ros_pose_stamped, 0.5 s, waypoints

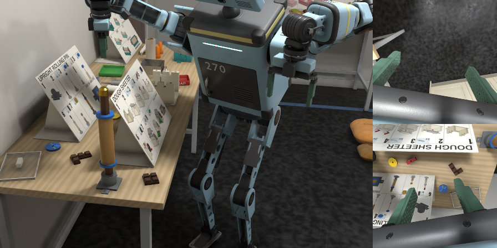R 538 -261 400, -8 -5 -100, 77 63 -9, 63. L 462 388 364, 0 0 -100, 0 100 0, 110. Base. Camera 1654 778 887, -76 -47 -45, -54 84 3
right_pose: {position: {x: 0.5379, y: -0.2615, z: 0.3999}, orientation: {x: -0.429, y: -0.902, z: 0.039, w: 0.024}}
right_gripper: {position: 0.0627}
left_pose: {position: {x: 0.4617, y: 0.3881, z: 0.3637}, orientation: {x: -0.001, y: 1.000, z: 0.000, w: 0.000}}
left_gripper: {position: 0.1100}
base: {forward: 0.0000, left: 0.0000, turn_left: 0.000}

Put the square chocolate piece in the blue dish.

right_pose: {position: {x: 0.5745, y: -0.1544, z: 0.4233}, orientation: {x: -0.408, y: -0.912, z: 0.027, w: 0.018}}
left_pose: {position: {x: 0.4622, y: 0.3883, z: 0.3636}, orientation: {x: -0.001, y: 1.000, z: 0.000, w: 0.000}}
base: {forward: 0.0001, left: 0.0000, turn_left: 0.000}
